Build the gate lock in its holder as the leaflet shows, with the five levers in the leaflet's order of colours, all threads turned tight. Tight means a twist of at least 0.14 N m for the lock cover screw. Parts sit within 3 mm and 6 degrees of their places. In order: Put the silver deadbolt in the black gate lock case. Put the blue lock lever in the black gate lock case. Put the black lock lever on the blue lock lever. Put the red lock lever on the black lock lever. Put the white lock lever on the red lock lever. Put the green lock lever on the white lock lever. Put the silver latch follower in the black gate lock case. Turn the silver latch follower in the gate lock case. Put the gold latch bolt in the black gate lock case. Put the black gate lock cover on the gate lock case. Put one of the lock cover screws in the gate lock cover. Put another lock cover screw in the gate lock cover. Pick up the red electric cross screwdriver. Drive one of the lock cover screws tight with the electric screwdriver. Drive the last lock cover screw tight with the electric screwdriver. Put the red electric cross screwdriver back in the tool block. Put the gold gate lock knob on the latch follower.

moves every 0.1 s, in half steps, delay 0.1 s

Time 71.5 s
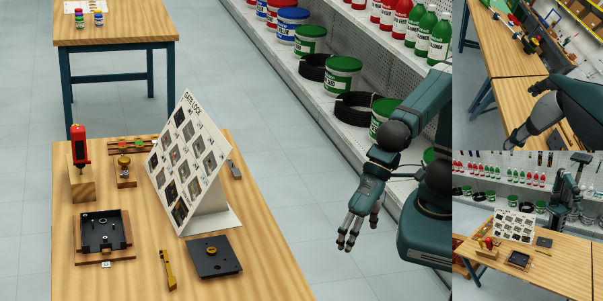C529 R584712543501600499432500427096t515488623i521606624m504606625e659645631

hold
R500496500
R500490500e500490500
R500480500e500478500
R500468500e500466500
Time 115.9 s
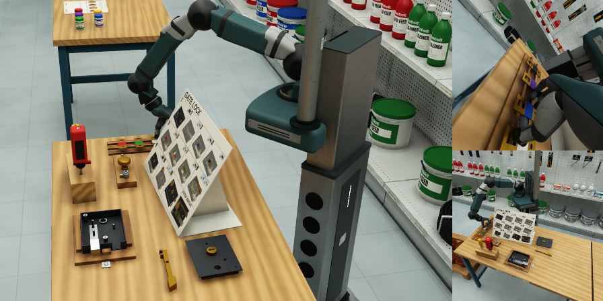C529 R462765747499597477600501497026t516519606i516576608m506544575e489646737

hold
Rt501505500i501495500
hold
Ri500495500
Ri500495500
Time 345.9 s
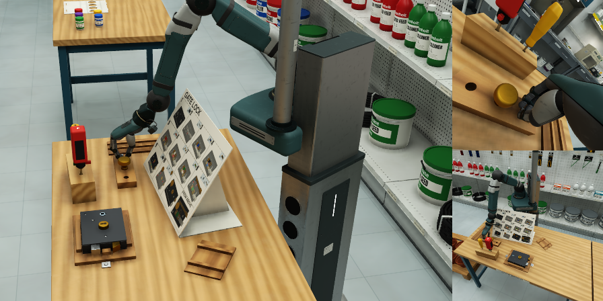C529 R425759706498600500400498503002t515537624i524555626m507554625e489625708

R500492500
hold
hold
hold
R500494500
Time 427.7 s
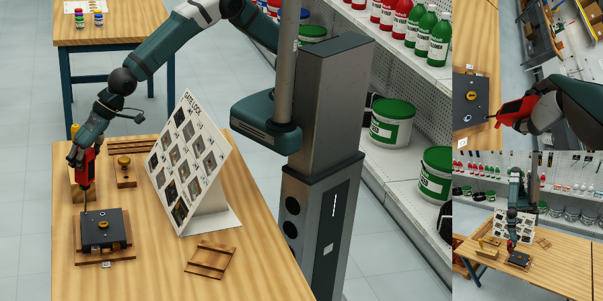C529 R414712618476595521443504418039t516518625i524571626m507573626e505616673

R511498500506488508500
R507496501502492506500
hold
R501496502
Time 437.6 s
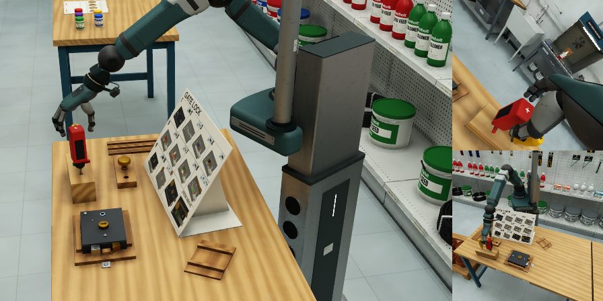C529 R399710664498600506405500468064t515507624i524586626m506586625e500614691

R500442500
R500454500
R500476500
hold
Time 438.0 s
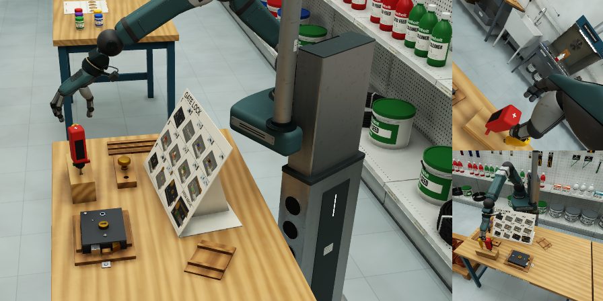C529 R399699663498600506405500468064t515507624i524586626m506586625e504610692

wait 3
Ri500501500m500499500
Rt500495500i498506500m499487496
Rt500489500i495513500m499466479
Rt500484499i494516499m500461461
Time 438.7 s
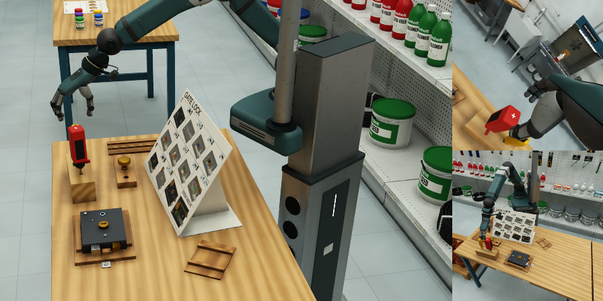C529 R399699663498600506405500468064t515505624i523589626m506579623e504610693

Rt500485499i493514498m500471458
Rm501488472
hold
Rm501499494
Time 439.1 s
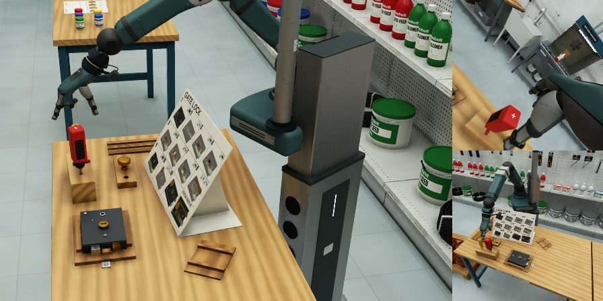C529 R399699663498600506405500468070t515488623i515604624m506543579e504610693

Rm500500496
hold
R503498507500502500500t500515501i500488501
R511498521t500517501i500487501
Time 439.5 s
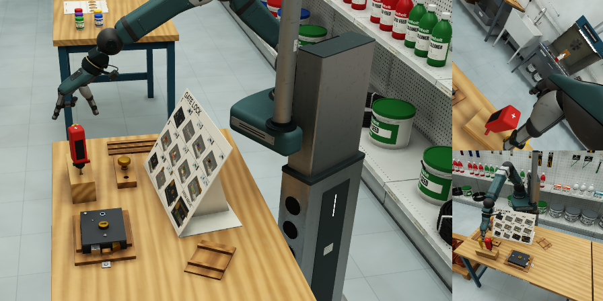C529 R399699664498600506405500468070t515488623i515604624m506543575e504610693

R528500545500504500500t500515501i500487501
R545500570503508501500t500512500i500489500
R558500590503510501500t500503500i500498500m500500499
R565502596503512501500t500507500i500494500m500500497
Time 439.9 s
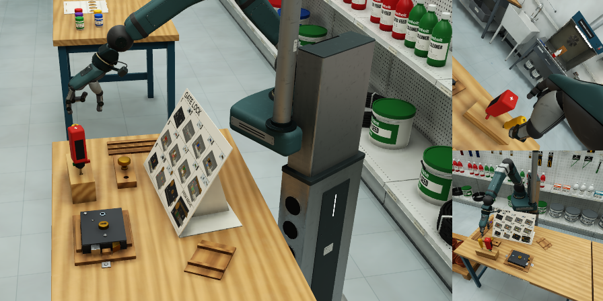C529 R406699675497600507404499472043t515507624i515587626m506543575e509605696

R567520591504512498500m500500499
R562550578504510498500
R550580561504508498500t500499500i500501500m500500501
R536602543t500503500i500497500
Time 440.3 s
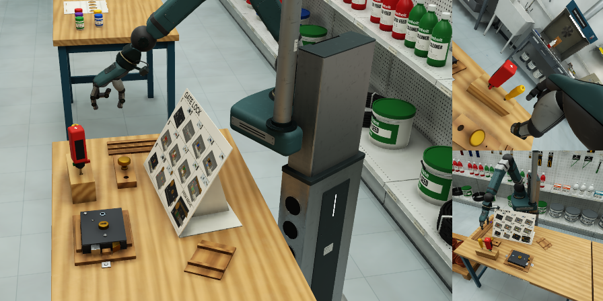C529 R420706692498600509402500480037t515512624i515584626m506543573e517599702

R527610532502504499500t500501500i500498500
R523608527t500502500i500497500
R518588523501502502500t500499500
R513562514501502502500
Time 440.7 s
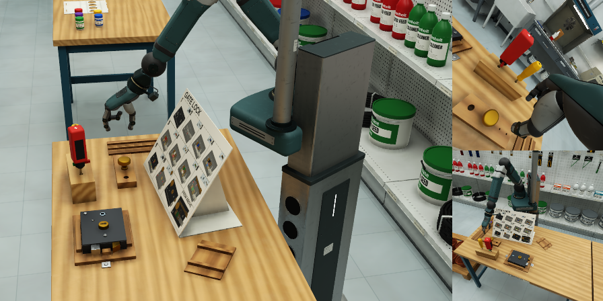C529 R425729698499599510402500482035t515513624i515582626m506543574e509605704

R508534508
R504514505
hold
hold
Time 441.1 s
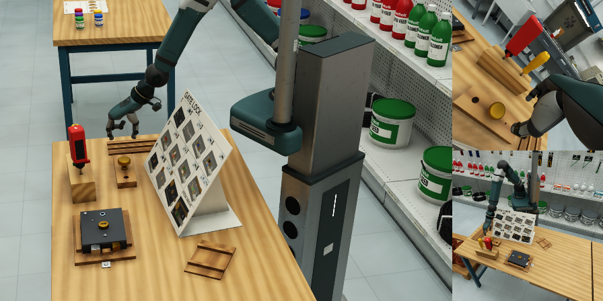C529 R427735700498599510401500483035t515512624i515581626m506543574e504609704

hold
R503514492500498500500
R504532483500496500500
R506552473499494498500
R506564469500494500500
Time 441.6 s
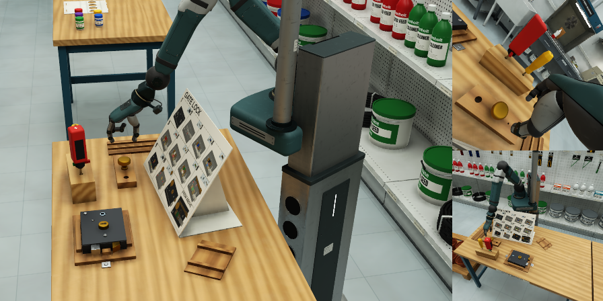C529 R427739698498599510402500482035t515512624i515581626m506543574e502611704

R506560478500496500500
R502546488500498500500
R500534496
R501526497
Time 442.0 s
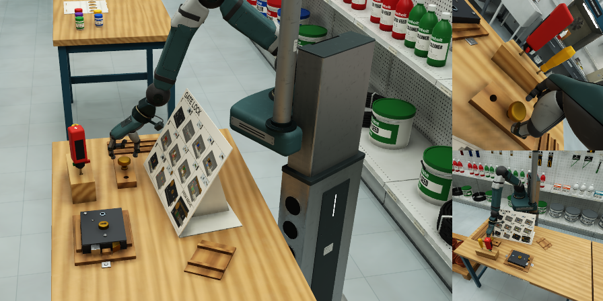C529 R428751694498599510402500479035t515512624i515581626m506543574e494618701

R502514499
hold
hold
R500500500t500505500i500495500
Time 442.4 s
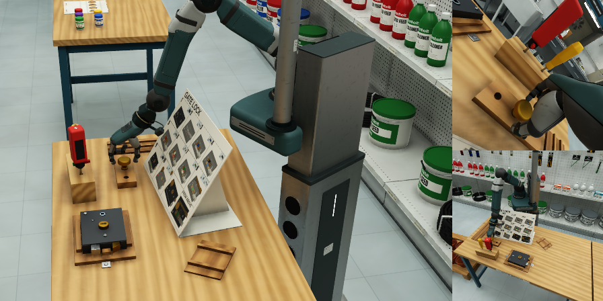C529 R428754694498599510402500479035t515512624i515581626m506543574e492621701

hold
Ri500495500
Rt500504500i500494500
Rt500504500i500494500
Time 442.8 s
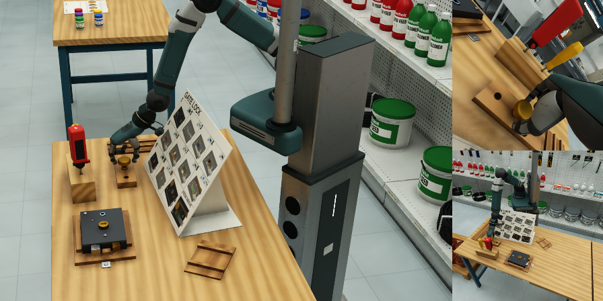C529 R428754694498599510402500479029t515516624i515576626m506543574e492621701

Rt500504500i500494500
Rt500504500i500499500
Rt500501499i500496499
Rt500505499i501493498m500500498
Rm500500497
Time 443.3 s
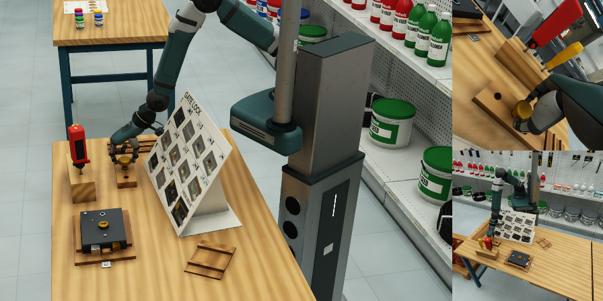C529 R428754694498599510402500479024t515519624i515573626m506543574e492621701

hold
Rm500500497
Rt500506499m500500497
Rm500500497
hold
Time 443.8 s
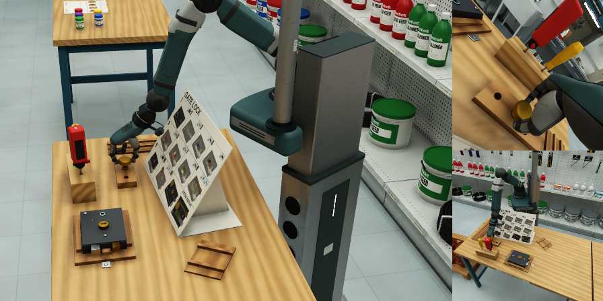C529 R428754694498599510402500479023t515519624i516571625m506543570e492621701

Rm500501498
R501498502496508500500
R499498503487518499500
R500498504478532499500
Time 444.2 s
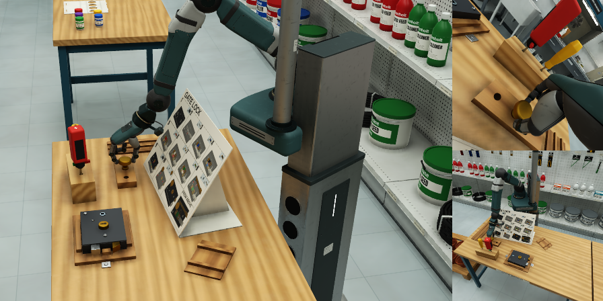C529 R428754694499600506401500485024t515519624i516571625m506544567e492621701

R501500506471540499500
R501500506468544501500
R501500508468544501500
R502500506475536502500
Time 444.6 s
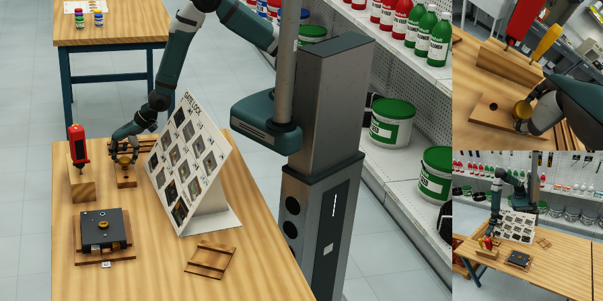C529 R428754694498599487401499512024t515519624i516571625m506544567e492621703

R502500504482524503500
R501500502t502505500
R501500502498504501500t502504500i500495500
Ri500496500
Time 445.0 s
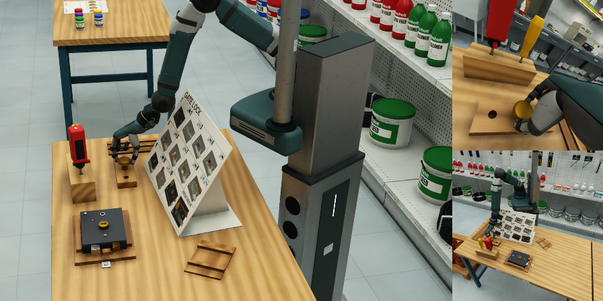C529 R428754694494597477404500527023t515519624i516571625m506544567e492622703

R502500499500500500500m500500501
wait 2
Rt500506499i500492499
Rt500508499m500500498
Rt500509499i501490498m500500497
hold
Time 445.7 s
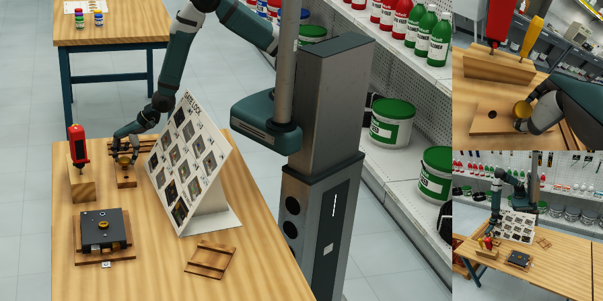C529 R428754694493597477404500527023t516520624i515571626m506544567e492621703

Rm500500497
Rm500501498
R500498500
R500488500
R499474498
